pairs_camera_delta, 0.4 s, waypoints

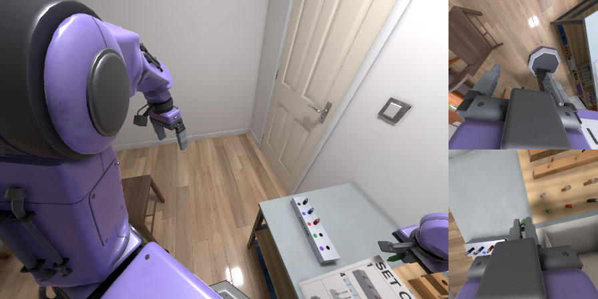R 550 321 455, 34 66 67, 15 66 -73, 12. L -184 -32 531, 0 73 68, 86 35 -37, 94. Base. Camera 759, 0 -73 -68

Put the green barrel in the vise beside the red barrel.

R: position x=-121 y=-54 z=+84 rotation rx=+0.4 ry=+1.3 rz=+1.3 grip=-12 | L: position x=+0 y=+0 z=+0 rotation rx=-0.1 ry=+0.1 rz=-0.1 | base forward=+0 left=+0 turn_left=+0.0
